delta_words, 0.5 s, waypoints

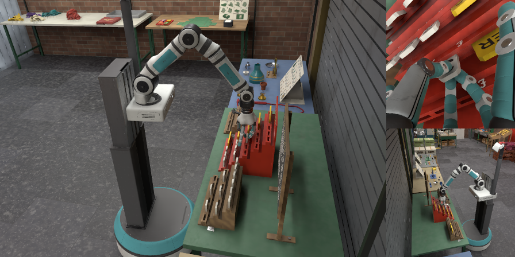R 256 979 1452, 5 100 -3, 97 -6 -23, 6, tips 0 -11 147, 94 -30 144, 7 9 147, -7 9 146, -100 -33 140. Base. Camera 1144, -2 54 84, 100 5 0

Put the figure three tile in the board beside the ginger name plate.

R right 0 open 13t500493500i508497494m503504500r496506500l494498495 B500500500
